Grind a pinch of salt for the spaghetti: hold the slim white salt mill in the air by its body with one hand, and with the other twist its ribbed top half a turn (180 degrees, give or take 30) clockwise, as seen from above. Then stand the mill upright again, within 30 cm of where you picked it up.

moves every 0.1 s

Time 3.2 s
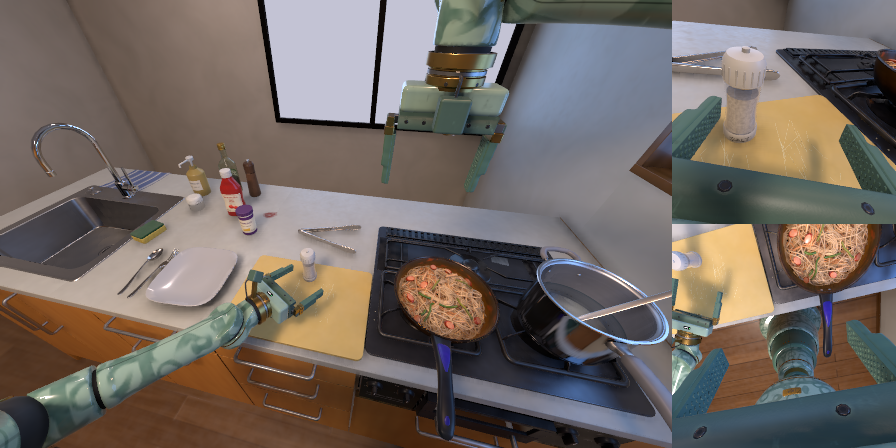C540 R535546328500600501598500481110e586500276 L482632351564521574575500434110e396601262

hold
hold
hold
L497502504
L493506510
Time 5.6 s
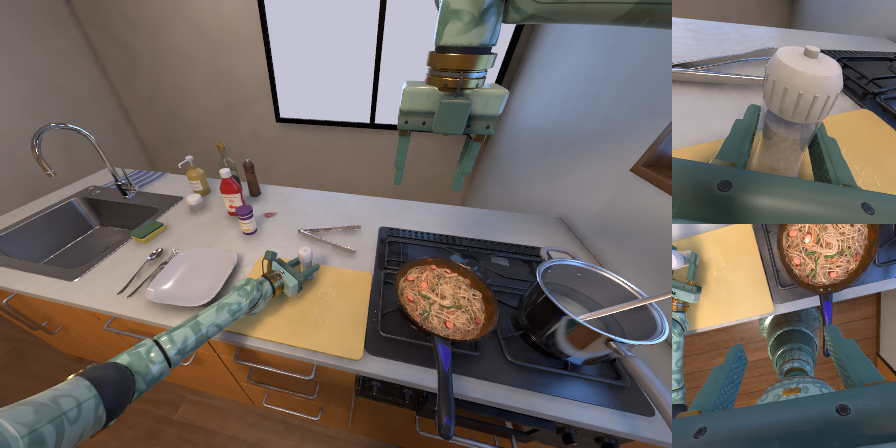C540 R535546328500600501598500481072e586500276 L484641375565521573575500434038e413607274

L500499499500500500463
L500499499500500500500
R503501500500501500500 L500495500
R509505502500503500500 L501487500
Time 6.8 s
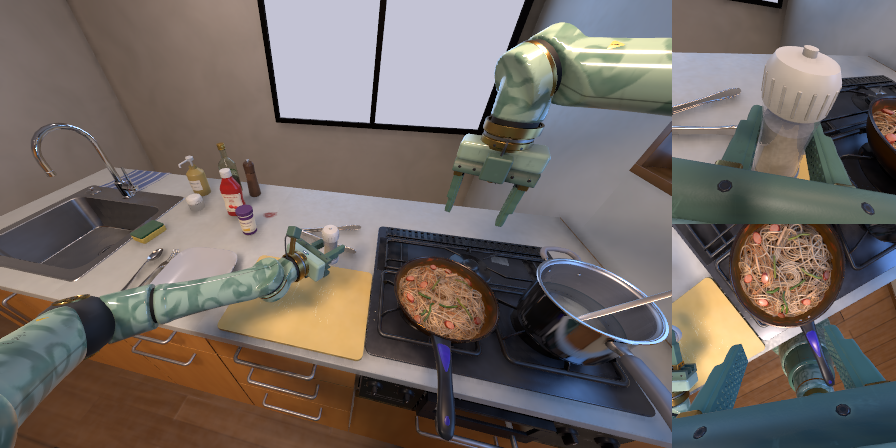C540 R564566335500600500584500446072e604512274 L506613366565521573575500434038e407587292

R517518503500513499500 L548478481
R507511501500510499500 L550480480
R502505500 L550483480
R500502499501502500500 L550485480
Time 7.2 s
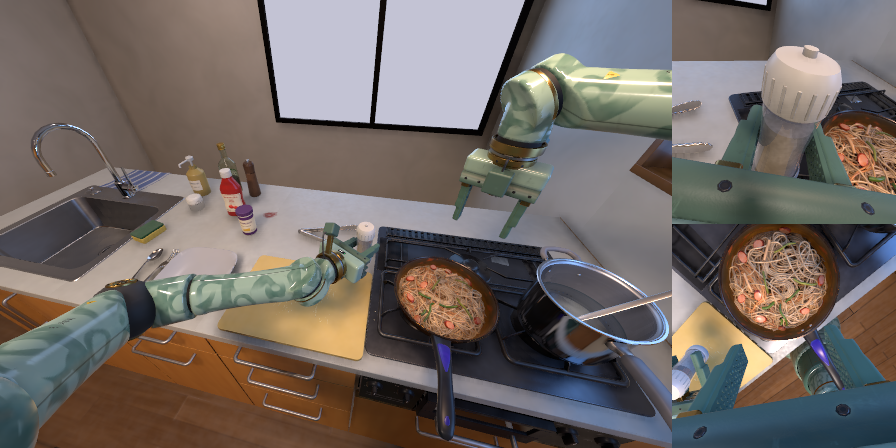C540 R569572336500600500576500435072e606515274 L527605358565521573575500434038e421588300

L551487480
R500499499500500500500 L551488480500501500500
L551489479
L551489479
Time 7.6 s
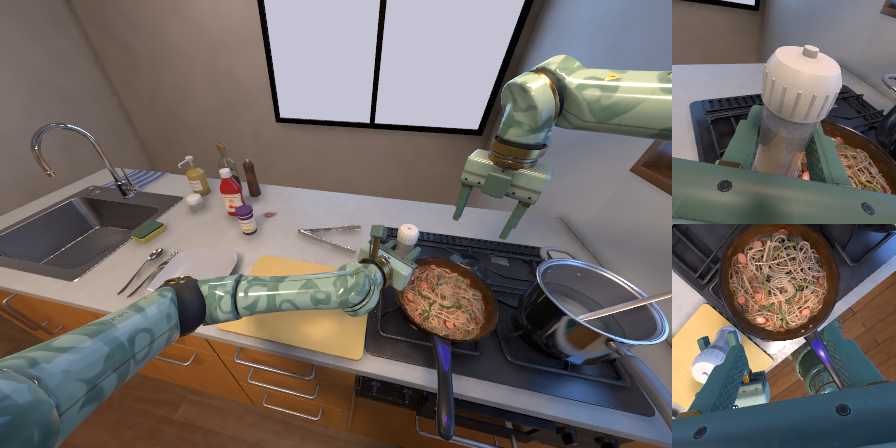C540 R569572336500600500575500434072e607515274 L549600350565521573574500433038e441590303

L549491480e548499498
L546492481e546496496
L539493484e538496495
L528495489e527497495
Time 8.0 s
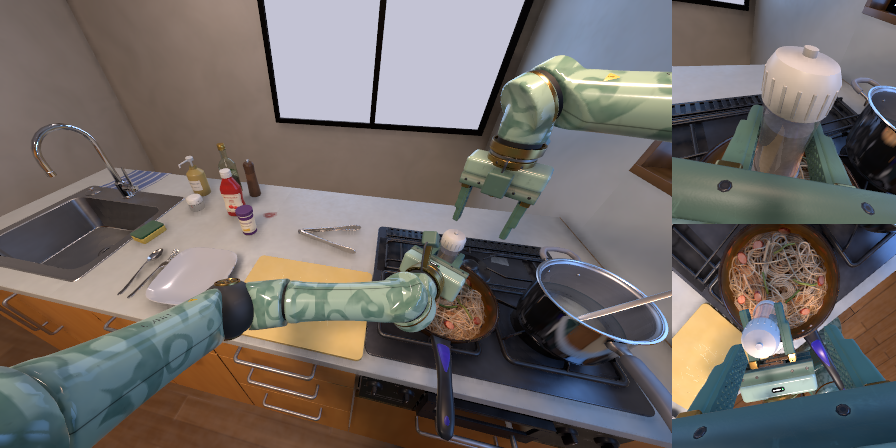C540 R569572336500600500575500434072e606515274 L569597343565521573574500433038e460589301

L515497493e515499497
L505498497e505500499
Le501500500
hold
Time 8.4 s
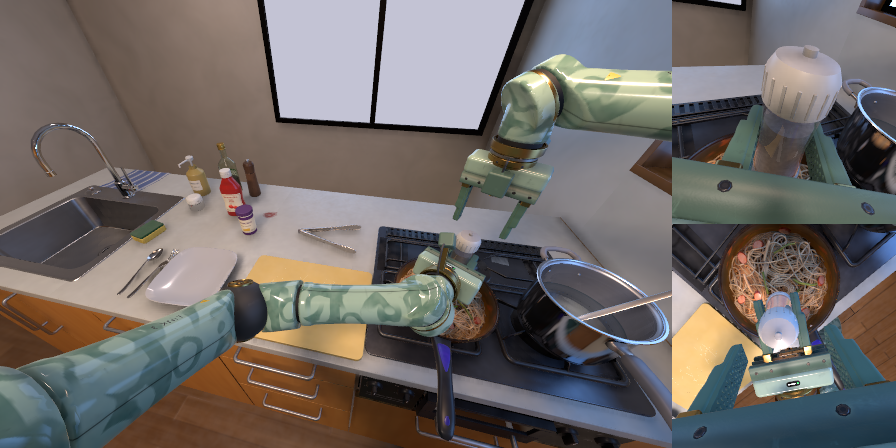C540 R569572336500600500575500434072e607515274 L573596341566521572574500433038e464589300

hold
hold
R499503500
R498507500
R497513501
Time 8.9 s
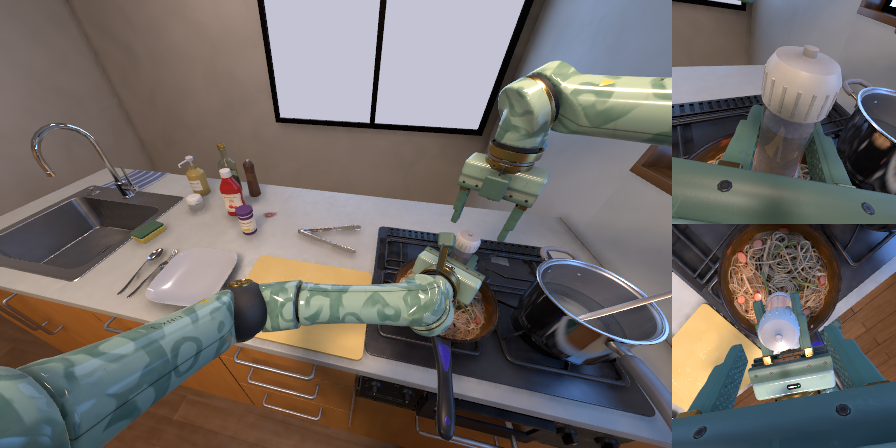C540 R569574337500600500575500434072e607516275 L573596341566521572574500433038e464589300

R496517501
R497518501
R498517500500500501500
R499513499 L500499499
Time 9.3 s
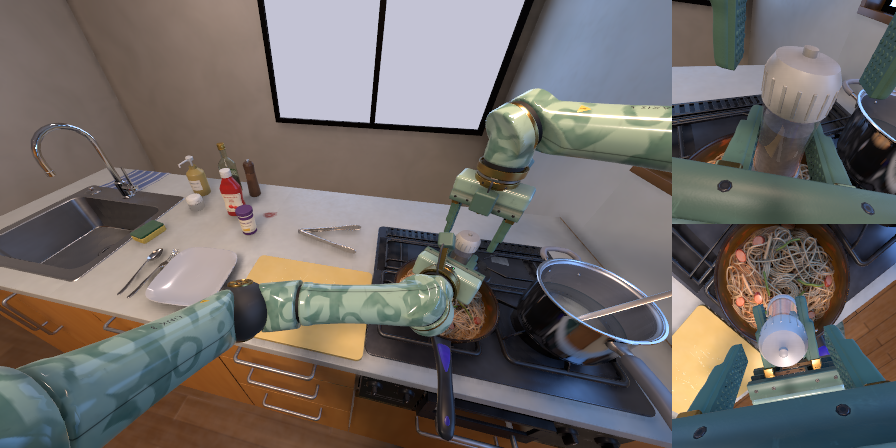C540 R568582337500600500575500434072e607520276 L573596341566521572574500433038e464589300

R500509499
hold
R499501499
R499500500500500500460
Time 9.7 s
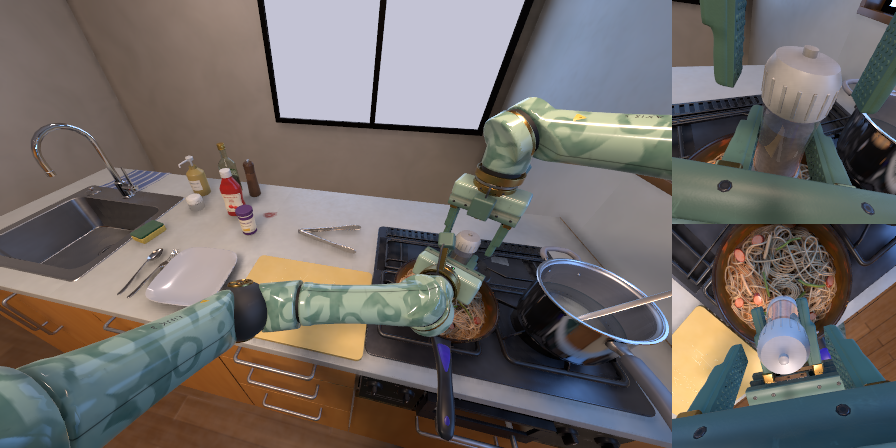C540 R568584337499600500575500434072e607522277 L573596341566521572574500433038e464589300

R499500500500500500460
R500499499500500500460
R500499499500500500490
R500499499500502500490
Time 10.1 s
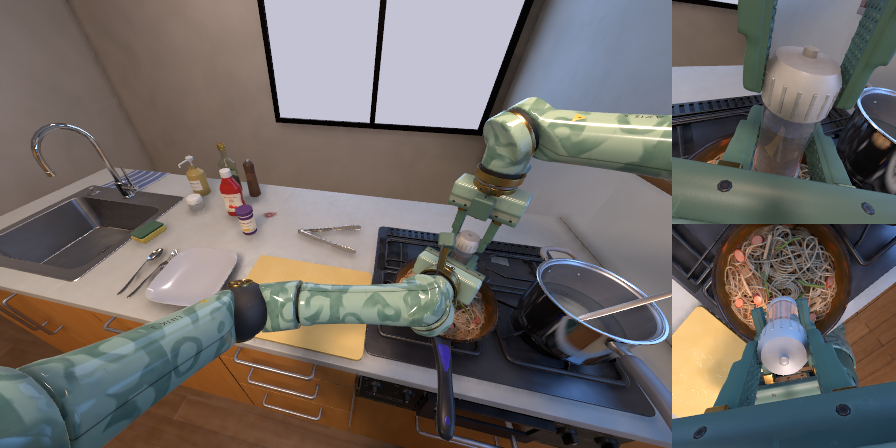C540 R568584337500600500575500434042e607522277 L573596341566521572574500433038e464589300

R499499499500513500490
R499499500500527500500
R499499500500540499500
R500499499500549499500
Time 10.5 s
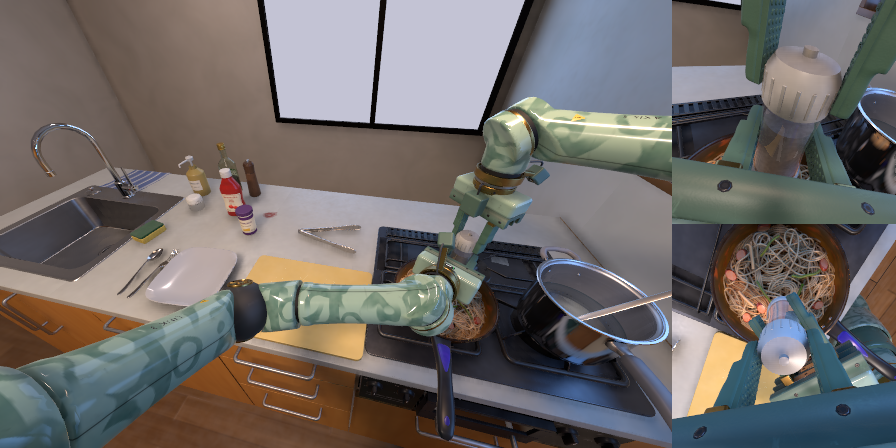C540 R567584337500600500538500407042e607522277 L573596341566521572574499433038e464589300

R500500499500554499500
R500500499500555499500
R500499499500555499500
R500499499499554499500
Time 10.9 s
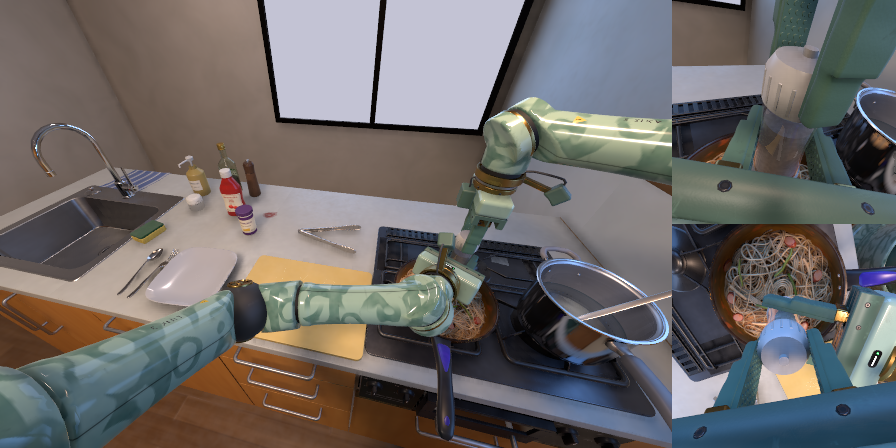C540 R568584337500600500459500409042e608524277 L573596341566521572574499433038e464589300

R500499499499555499500
R500499499499556499500
R500499499499555499500
R499499499499555499500
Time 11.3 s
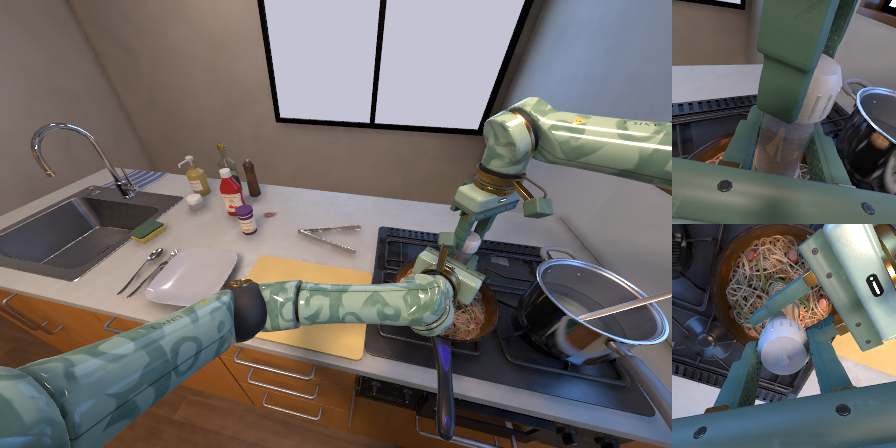C540 R568584337500600500405500469042e608526277 L573596341566522572574499433038e464589301

R499499499500555499500
R499500498500553500500
R500499498499551500500
R500499499499547500500
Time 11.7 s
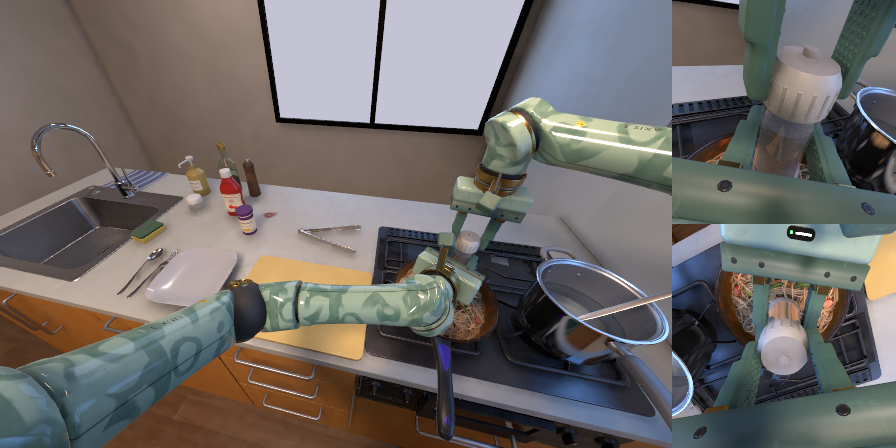C540 R568584337499600501410499544042e609528277 L573596341566521572574500433038e464589301

R499499499499537499500
R499499499499527499530 L500500500501500500500
R499499499499514500500
R499499499499505500500
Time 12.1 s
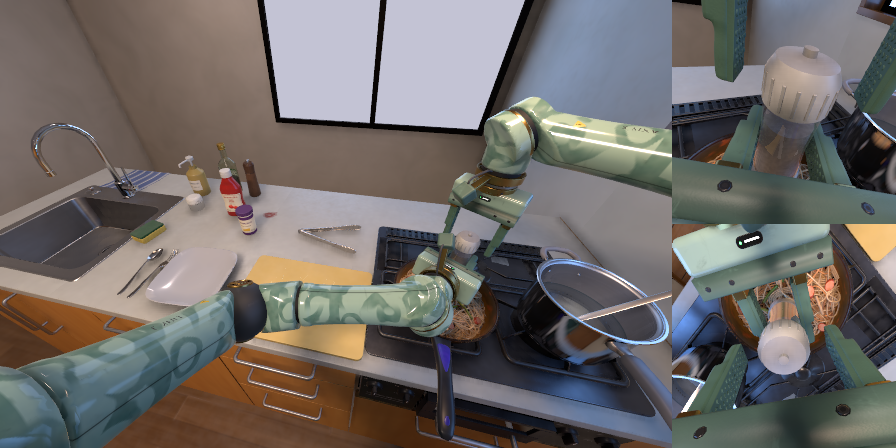C540 R568584337499600500430500571072e609529277 L573596341566521572574500433038e464589300

R500500499
hold
hold
hold
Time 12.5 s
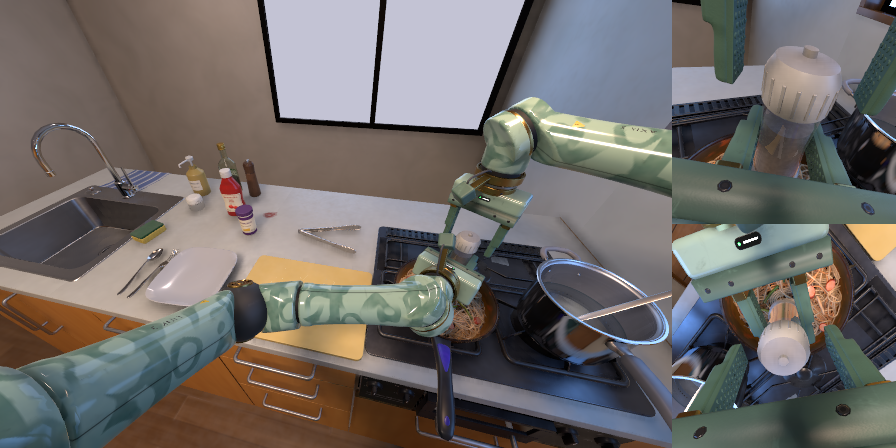C540 R568584337500600499430500571072e609529277 L573596341566521572574500433038e464589300

hold
R499499499
hold
hold
R500499499
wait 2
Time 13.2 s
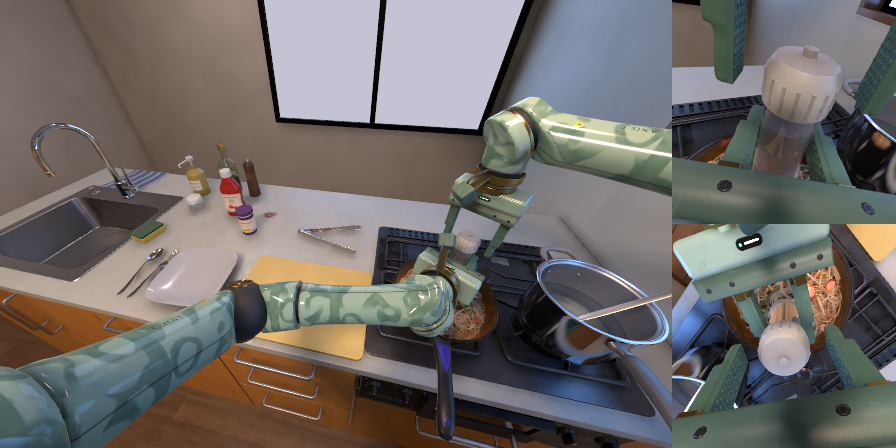C540 R568584337500600499430500571072e609529277 L573596341566521572574500433038e464589300

R500492499
R499483498
R499471494
R499464489 L498499500
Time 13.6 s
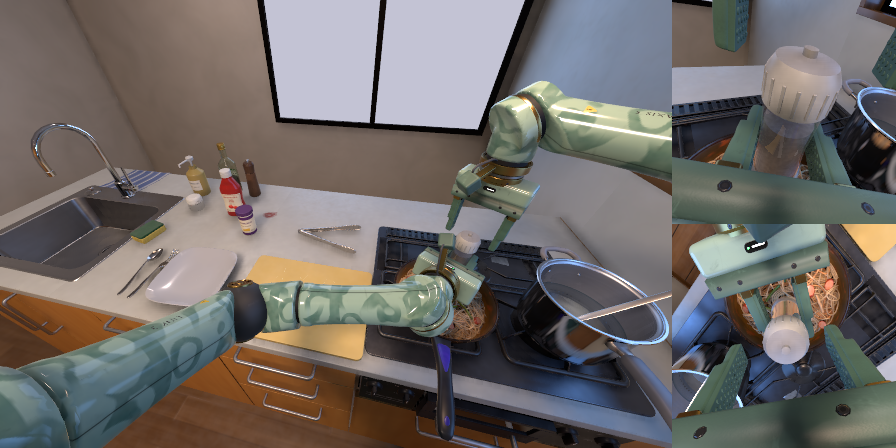C540 R567577336500600500430500571072e609525276 L573596341566521572574500433038e464589300

R499462481 L492500502
R498468475 L483501505
R498478476 L471503510
R499488482 L461505515e462501507
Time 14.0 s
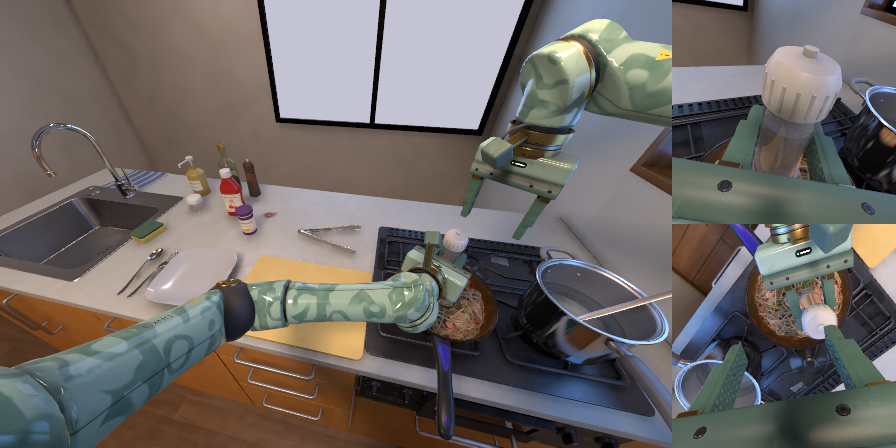C540 R567564327500600500430500571072e612518271 L566597344566521572574500433038e457590302

R499495490 L453507518e454499506
L449507520e451499502
L448508520e451499499
L448510519500499500500e452498496
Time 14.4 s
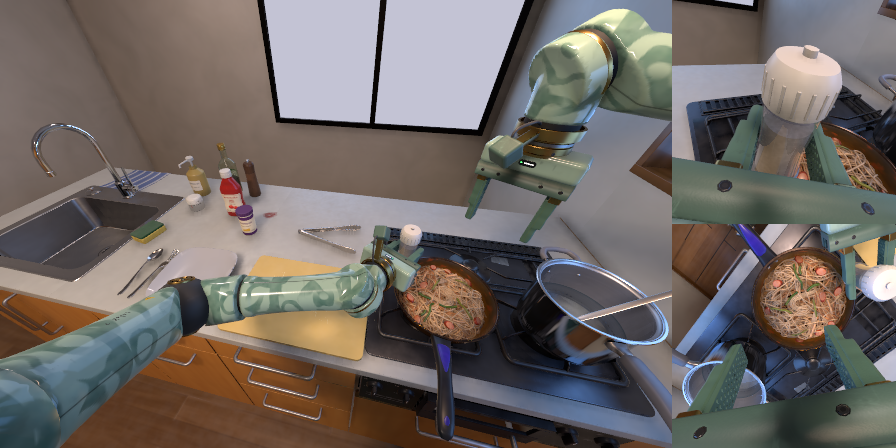C540 R567563324500600500430500571072e614517269 L545600352566521572574500433038e436590302

L448511519e454497493
L449512520e456496490
L450514519e460496488
L450515519
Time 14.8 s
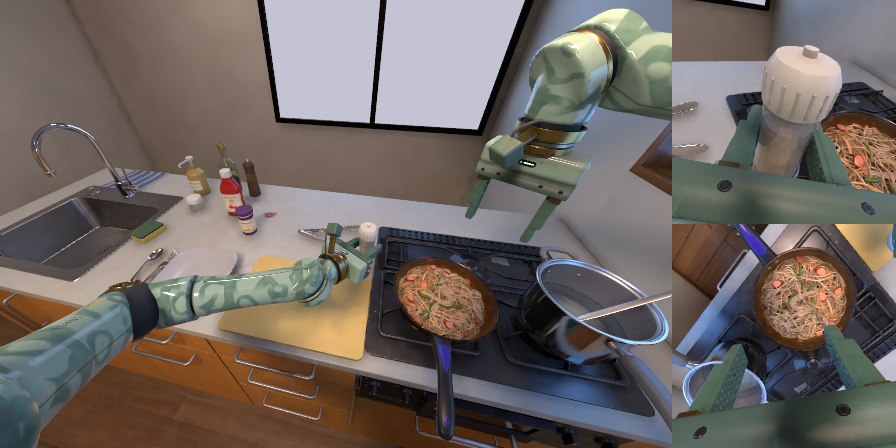C540 R567563325500600499430500571072e613517269 L523606360565521573575500433038e417588298

L451518518
L452520518
L453523517
L455526517500499500500
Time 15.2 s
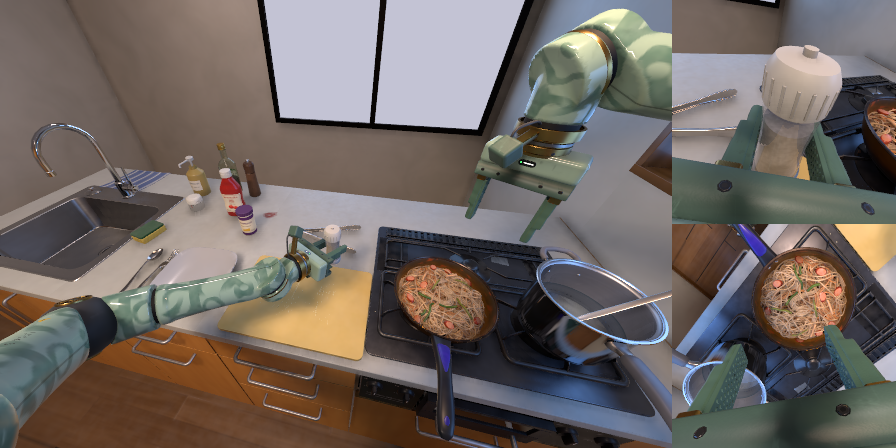C540 R567563325500600499430500571072e613517269 L502615368565521573575500433038e405589290

L460531515
L465535513
L473536510
L482533506
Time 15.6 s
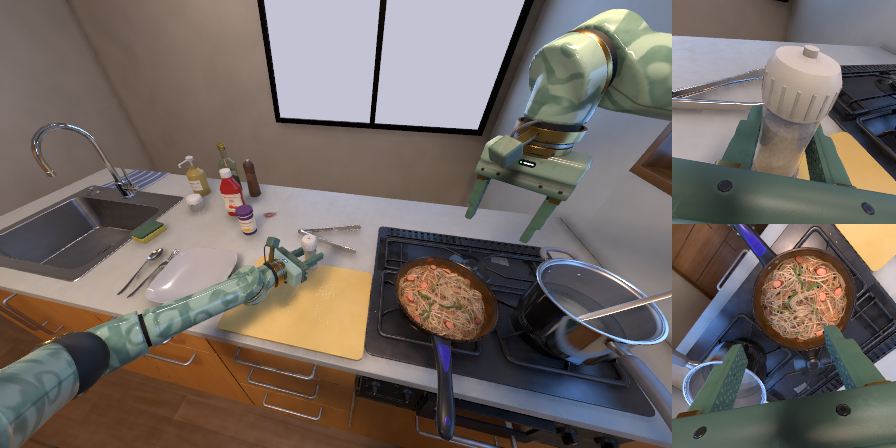C540 R567563325500600499430500571072e614517269 L487630374565521573575500434038e405598280

L490527502
L495521501
L498515501
L499510500
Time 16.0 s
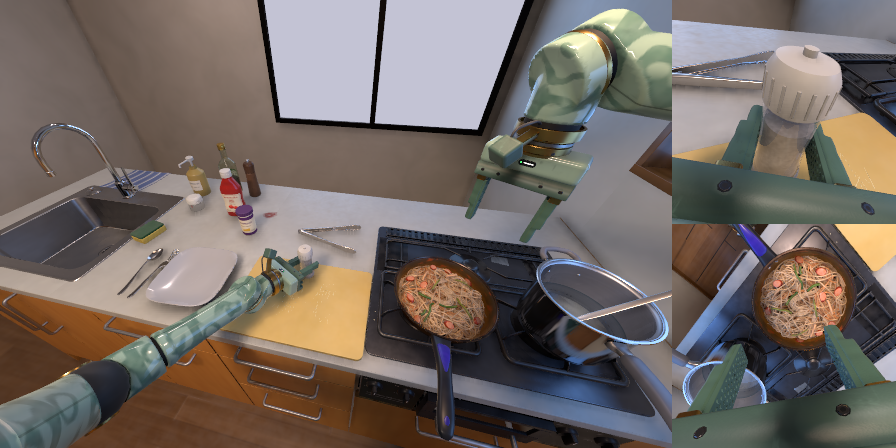C540 R567563325500600499430500571072e613517269 L484640375564521574575500434038e412606274

L500505499
hold
hold
L500500500500500500526
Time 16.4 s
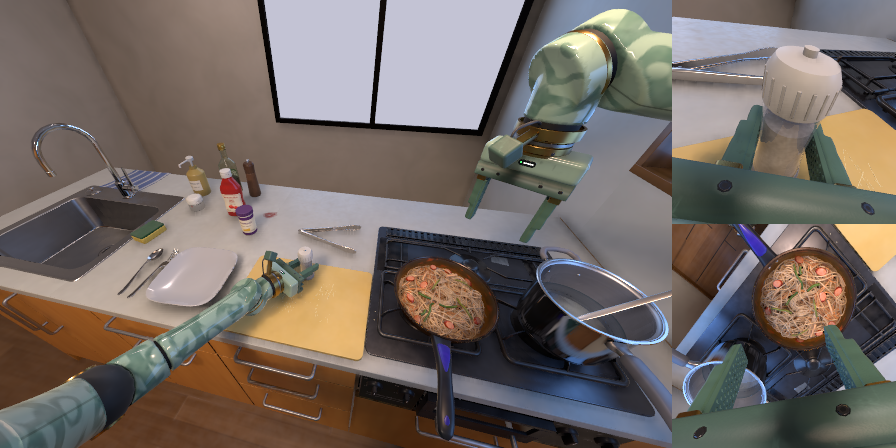C540 R567563325500600499430500571072e613517270 L484641375564521574575500434038e413607274

hold
hold
hold
L498499497500500500526
